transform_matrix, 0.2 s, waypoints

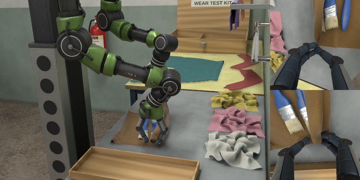R 315 -144 821, 0 0 -100, 100 0 0, 28, tips 0 -23 146, 12 22 147, -12 22 147. L 305 106 891, 27 0 -96, -96 1 -27, 0, tips 0 7 146, 12 -4 147, -12 -4 147. Base. Camera 628 -1185 1405, -32 89 -34, 95 32 -5
right matrix: 0.002 1.000 0.003 0.315 1.000 -0.002 -0.004 -0.144 -0.004 0.003 -1.000 0.821; gripper: 0.028; thumb: 0.000 -0.023 0.146; index: 0.012 0.022 0.147; middle: -0.012 0.022 0.147
left matrix: -0.006 -0.962 0.274 0.305 -1.000 0.007 0.000 0.106 -0.002 -0.274 -0.962 0.891; gripper: 0.000; thumb: 0.000 0.007 0.146; index: 0.012 -0.004 0.147; middle: -0.012 -0.004 0.147
base: 0.000 0.000 0.000

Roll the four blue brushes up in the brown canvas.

right matrix: 0.002 1.000 0.007 0.315 1.000 -0.002 -0.006 -0.144 -0.006 0.007 -1.000 0.821; gripper: 0.009; thumb: 0.000 -0.013 0.146; index: 0.012 0.013 0.147; middle: -0.012 0.012 0.147
left matrix: -0.007 -0.964 0.266 0.306 -1.000 0.008 0.001 0.107 -0.003 -0.266 -0.964 0.891; thumb: 0.000 -0.018 0.131; index: 0.012 0.014 0.137; middle: -0.012 0.016 0.137
